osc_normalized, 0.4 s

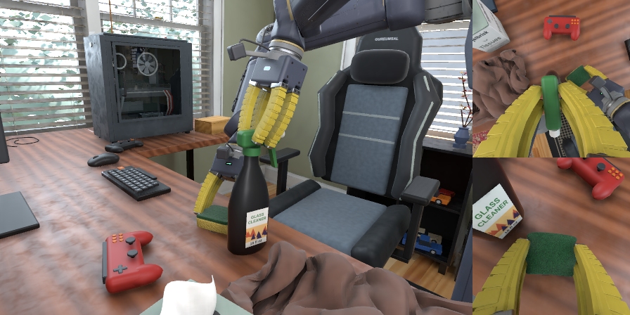R 574 -262 17, 39 44 -81, 74 -67 -1, 73. L 529 -160 225, 33 9 -94, 24 -97 0, 24. Camera 729 346 355, -29 -91 -29, -95 30 3

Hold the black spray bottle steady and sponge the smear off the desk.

[-0.038, 0.113, -0.005, 0.000, 0.000, 0.000, -0.28, 0.000, 0.000, 0.000, 0.000, 0.000, 0.000, 0.71]
